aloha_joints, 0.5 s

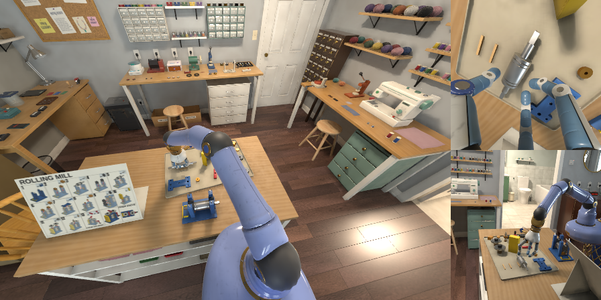R joints -16 60 25 65 -34 51 -138, 627 297 74, 19 2 -98, -98 -11 -19, 41, tips 0 -56 147, 13 7 147, -13 7 147. Torso joints 579. Base. Camera 20 137 784, 69 -12 -72, -17 -98 0
[-0.288, 1.054, 0.438, 1.137, -0.595, 0.892, -2.413, 0.29, 0.000, -0.056, 0.147, 0.013, 0.007, 0.147, -0.013, 0.007, 0.147, 0.579, 0.000, 0.000, 0.000]

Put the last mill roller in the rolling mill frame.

[-0.292, 1.153, 0.444, 1.041, -0.590, 0.906, -2.456, 0.29, 0.000, -0.056, 0.147, 0.013, 0.007, 0.147, -0.013, 0.007, 0.147, 0.579, 0.000, 0.000, 0.000]
